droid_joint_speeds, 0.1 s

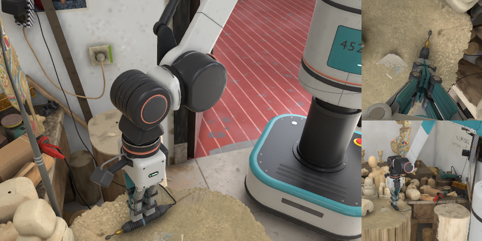R joints 22 81 143 0 86 6, 737 -285 47, 6 -3 -100, -46 -89 0, 0. Torso joints 19. Camera 1057 -23 575, -70 -38 -61, -48 88 0

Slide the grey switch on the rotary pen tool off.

[0.01, 0.03, 0.01, 0.00, 0.00, -0.01, 1.00, 0.001]
